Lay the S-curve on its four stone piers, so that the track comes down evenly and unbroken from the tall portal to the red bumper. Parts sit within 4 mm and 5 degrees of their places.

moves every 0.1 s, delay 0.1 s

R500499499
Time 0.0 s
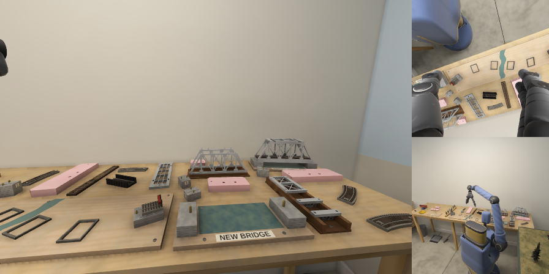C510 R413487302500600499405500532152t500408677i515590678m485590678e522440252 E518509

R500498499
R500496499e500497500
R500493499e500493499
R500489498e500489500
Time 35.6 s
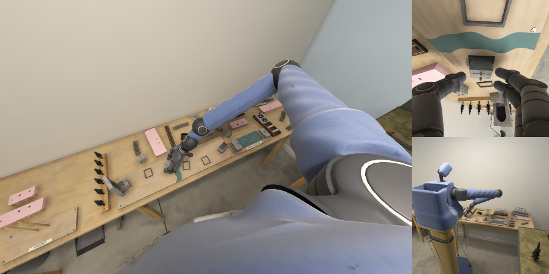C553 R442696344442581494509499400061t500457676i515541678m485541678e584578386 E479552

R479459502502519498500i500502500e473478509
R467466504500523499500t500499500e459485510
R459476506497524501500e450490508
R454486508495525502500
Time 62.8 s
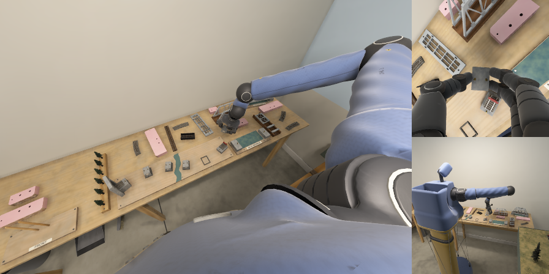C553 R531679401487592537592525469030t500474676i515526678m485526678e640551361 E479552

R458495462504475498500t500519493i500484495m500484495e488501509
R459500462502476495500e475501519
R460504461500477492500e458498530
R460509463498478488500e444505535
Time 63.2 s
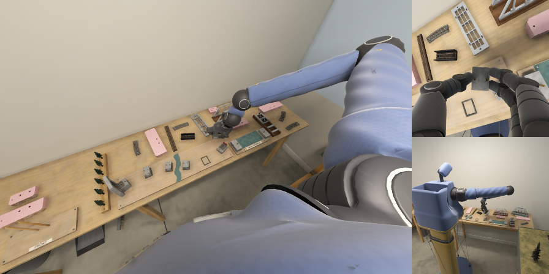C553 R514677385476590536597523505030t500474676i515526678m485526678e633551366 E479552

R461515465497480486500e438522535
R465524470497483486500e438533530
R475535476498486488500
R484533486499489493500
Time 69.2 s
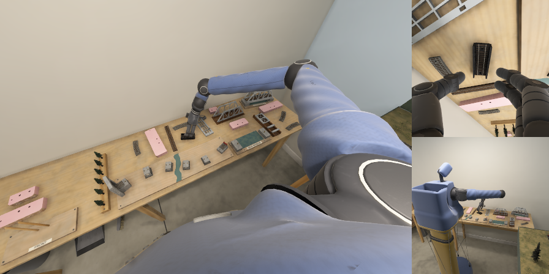C553 R468693408465594498507500400063t500457676i515542678m485542678e597576383 E479552

R496531498
R498525498
R499514499e495506500
R500505499e498502500
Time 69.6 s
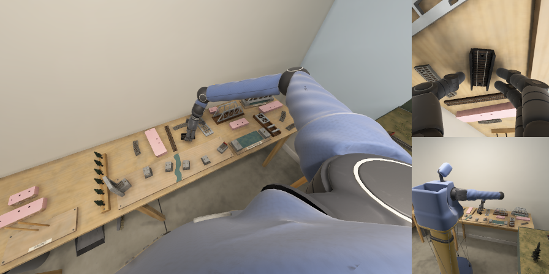C553 R467706407466594497507500400063t500457676i515542678m485542678e594583382 E479552

hold
hold
hold
Rt500508501i500492501m500492500
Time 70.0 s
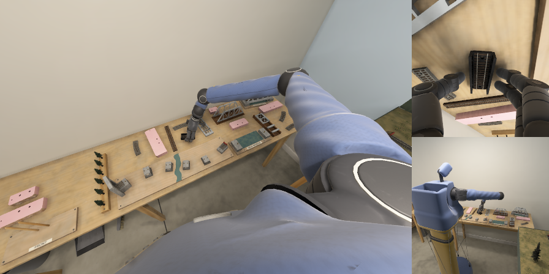C553 R467707408465594497507500400063t500457676i515542677m485542678e593584383 E479552

Rt500511501i500488501m500488500
Rt500512500m500488500
Rt500506500i500489500m500495500
Rt500501500i500494500m500499500
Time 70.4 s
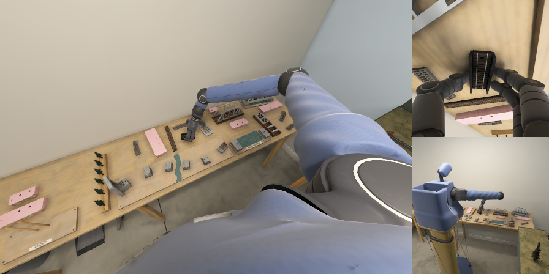C553 R467707408466594497507499400045t500467677i515535678m485532678e593583383 E479552

Ri500494500
Rt500511497i500492498m500491498
Rt500521493i500485496m500484495
Rt500525491i500482495m500480494
Rt500521493i500484496m500482495
R499497499
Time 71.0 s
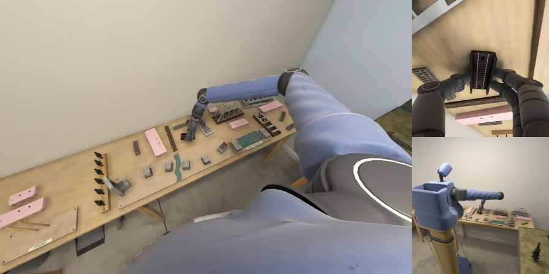C553 R467707408466594497507499400040t500470676i515532678m485532678e593583383 E479552

R499492499t500519494i500485496m500483495
R499482497502501500500
R500469494503501501500t500518494i500486496
R500461485506501503500m500484496
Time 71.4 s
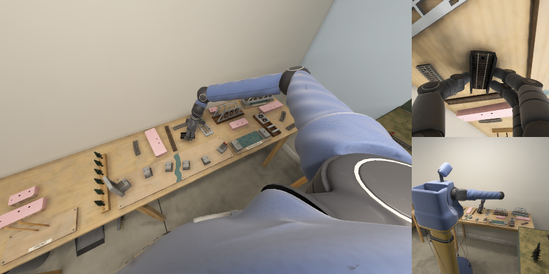C553 R467702407465594499506501400040t500469676i515532678m485532678e594582382 E479552

R501459473510501506500i500486497e533489490
R501463459513501508500e537494486
R500472448513501508500e535502485
R499482440509500507500e526507487
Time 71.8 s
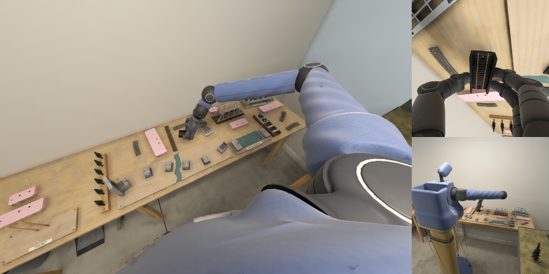C553 R467686395457589514504517402040t500469676i515532678m485532678e606577379 E479552

R499490437503499504500e515509491
R498495437498498501500e505507497
R498499437494497499500e496505501
R498501437491497497500e487501506
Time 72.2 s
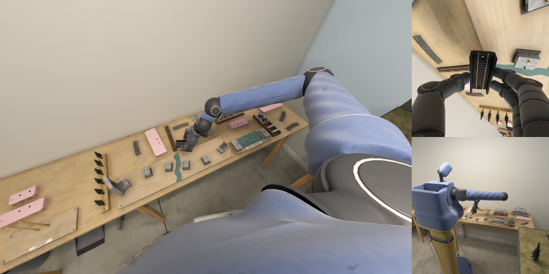C553 R466682369453587517504521402040t500469676i515532678m485532678e612580376 E479552

R498503438487496494500t500517495i500487497
R498507443487496492500
R499511451490497493500
R499513463494498496500
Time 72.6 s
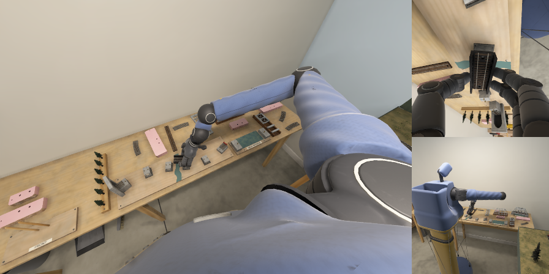C553 R466685344459591501509505401040t500469676i515532678m485532678e602581380 E479552

R500514479497499498500m500485496
R500511491
R500506496
R499501499499500500500
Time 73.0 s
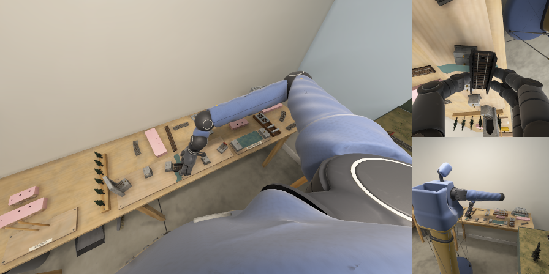C553 R466690336462592496511501401040t500469676i515532678m485532678e597586381 E479552

hold
R499498499
R497499500
R493499504500499500500e498496502
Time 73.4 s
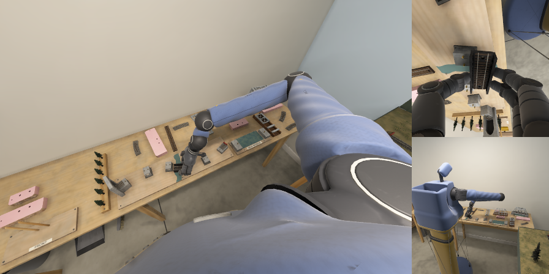C553 R466690336462592496511500401040t500469676i515532678m485532678e598586381 E479552

R487500510
R481501516499499500500
R479502518499498500500
R481501515499498500500
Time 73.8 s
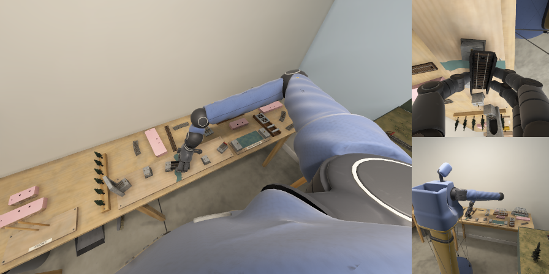C553 R460691342462592494512499401040t500469676i515532678m485532678e593585382 E479552

R486501510
R493502505
R497503501
R499504499
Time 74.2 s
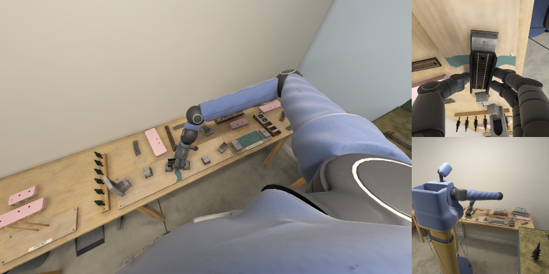C553 R456692346462592493514498401040t500469676i515532678m485532678e589586383 E479552

R499505498
R499505498
R499504499
hold
